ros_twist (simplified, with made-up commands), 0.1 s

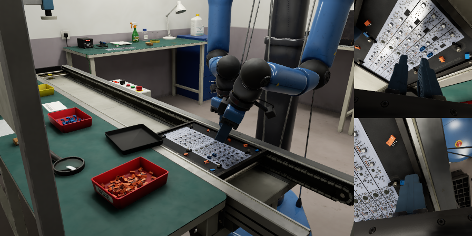R 338 -14 805, 0 0 -100, -95 31 0, 0. L 468 51 853, -7 -42 -91, 93 29 -21, 20. Base. Camera 1154 443 1215, -72 -59 -37, -64 77 0

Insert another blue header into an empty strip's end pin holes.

right_twist: {linear: {x: 0.029, y: -0.027, z: -0.014}, angular: {x: 0.00, y: 0.00, z: 0.00}}
right_gripper: {position: 0.000}
left_twist: {linear: {x: 0.000, y: 0.000, z: 0.000}, angular: {x: 0.00, y: 0.00, z: 0.00}}
left_gripper: {position: 0.020}
cmd_vel: {linear: {x: 0.000, y: 0.000}, angular: {z: 0.00}}
